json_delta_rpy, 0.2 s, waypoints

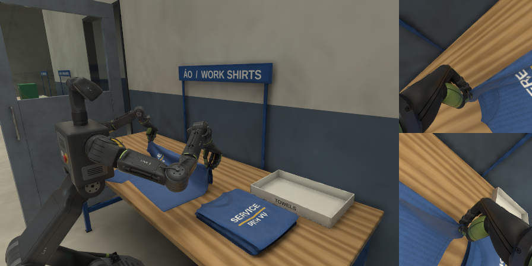R 521 -318 129, -19 1 -98, 98 1 -19, 1, tips 16 31 124, 22 47 125, 6 47 125, -12 46 122, -28 49 109. L 524 295 129, -20 -1 -98, -98 -1 20, 0, tips 16 -31 124, 21 -47 124, 6 -45 125, -12 -47 122, -28 -49 109. Base. Camera -243 -1181 619, 61 75 -26, 77 -64 -3

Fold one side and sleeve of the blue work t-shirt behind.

{"right": {"position": {"x": 21.7, "y": -0.1, "z": -16.2}, "rotation": {"roll": 0.0, "pitch": 1.6, "yaw": 0.0}, "grip": 0.00, "thumb": {"thumb_x": 3.8, "thumb_y": 36.9, "thumb_z": -17.1}, "index": {"index_x": -3.6, "index_y": -19.4, "index_z": -10.1}, "middle": {"middle_x": -0.8, "middle_y": -9.8, "middle_z": -6.2}, "ring": {"ring_x": 0.0, "ring_y": 0.8, "ring_z": 0.0}, "little": {"little_x": -0.2, "little_y": 0.7, "little_z": 0.0}}, "left": {"position": {"x": 21.9, "y": -0.1, "z": -16.1}, "rotation": {"roll": 0.0, "pitch": 1.1, "yaw": 0.0}, "thumb": {"thumb_x": 3.7, "thumb_y": -35.1, "thumb_z": -16.7}, "index": {"index_x": -3.3, "index_y": 19.7, "index_z": -10.7}, "middle": {"middle_x": -0.6, "middle_y": 8.2, "middle_z": -4.9}, "ring": {"ring_x": 0.0, "ring_y": -0.7, "ring_z": 0.0}, "little": {"little_x": -0.1, "little_y": -0.7, "little_z": 0.0}}, "base": {"forward": -0.1, "left": -0.1, "turn_left": 0.0}}
